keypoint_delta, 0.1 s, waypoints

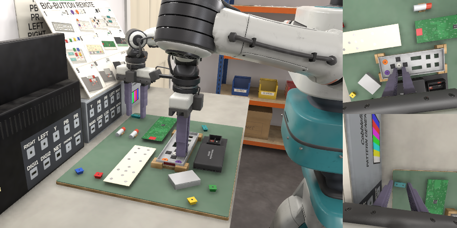R -112 390 1016, 0 100 0, 92 0 -38, 44. L 41 381 729, 0 100 0, 27 0 96, 14. Base. Camera 1267, 1 36 93, 100 -3 0

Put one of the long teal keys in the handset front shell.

R500500500510500497490499505 L500500500504500511497500489 B501500500
